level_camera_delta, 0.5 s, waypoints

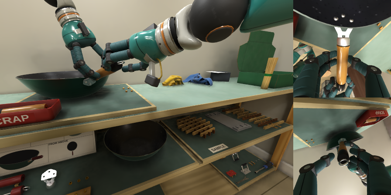R -77 13 330, -75 33 57, -66 -29 -69, 37, tips 0 -28 145, 12 26 146, -12 26 146. L -151 36 384, 41 91 1, 53 -24 81, 21, tips 0 20 145, 12 -18 146, -12 -18 146. Base. Camera 943, 0 30 95, 100 0 0

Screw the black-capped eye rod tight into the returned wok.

R500499500594460427493t500505500i500496500m500496500 L500500500500500500485t500465481i500530485m500532483 B500500500
